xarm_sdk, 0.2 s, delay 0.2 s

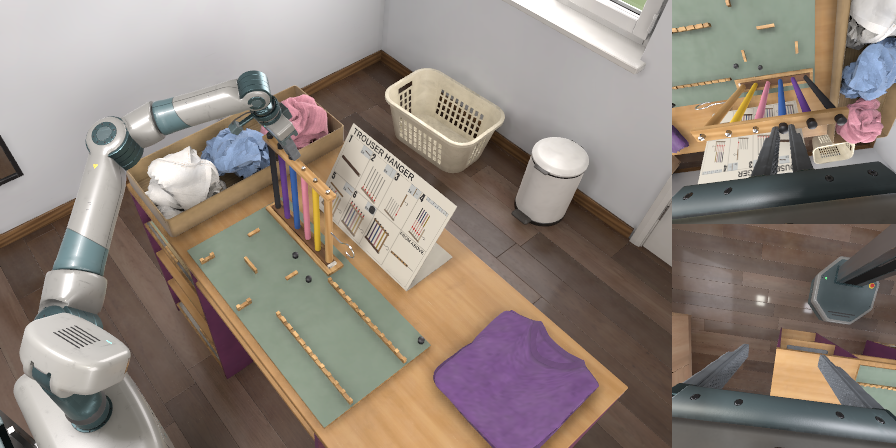R 332 -505 312, 0 0 -100, 0 100 0, 128. L 748 402 350, 34 0 -94, 0 100 0, 17. Base. Camera 143 -552 1442, 39 49 -78, 79 -62 0
right.set_servo_cartesian([331.9, -505.2, 312.3, 179.9, -0.1, 180.0])
right.set_gripper_position(850)
left.set_servo_cartesian([747.8, 401.8, 350.0, -179.7, 19.8, -180.0])
left.set_gripper_position(112)
base.move(0.0, 0.0, 0.0)

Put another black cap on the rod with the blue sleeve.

right.set_servo_cartesian([332.0, -505.3, 312.2, 179.9, -0.1, 180.0])
left.set_servo_cartesian([748.2, 401.0, 349.1, -179.7, 19.7, -180.0])
left.set_gripper_position(212)
